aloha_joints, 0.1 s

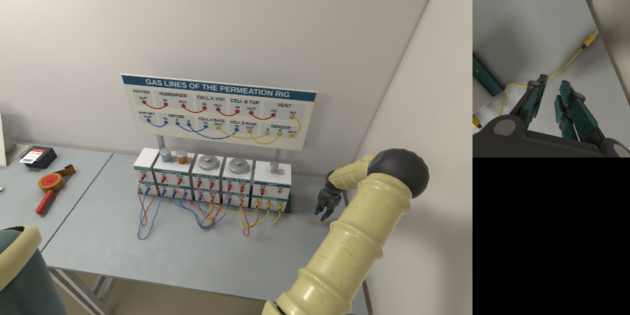R joints 123 44 -3 82 -34 -36 50, 710 -676 946, 2 -1 -100, -88 -47 -1, 26. Torso joints 819. Camera 40 -190 1945, 73 -8 -68, -8 -100 3
[2.151, 0.769, -0.052, 1.434, -0.602, -0.636, 0.870, 0.23, 0.819]

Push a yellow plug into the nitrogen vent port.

[2.091, 0.807, -0.041, 1.310, -0.528, -0.691, 0.961, 0.23, 0.819]
